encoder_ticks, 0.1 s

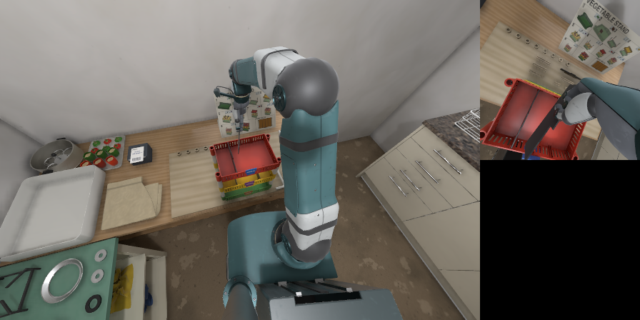R joints -15 27 93 67 21, 499 143 394, -68 4 -73, 72 -10 -68, 0, tips 20 56 114, 20 42 64, 5 43 112. Torso joints 817. Base. Head -4 58. Camera 9 169 935, 53 -3 -84, -6 -100 0
1879,2355,3101,2812,2285,0,20,56,114,20,42,64,5,43,112,817,0,0,2048,2007,2704

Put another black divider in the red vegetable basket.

1881,2304,3188,2759,2180,0,11,57,113,20,41,65,5,42,112,817,0,0,2048,2007,2704
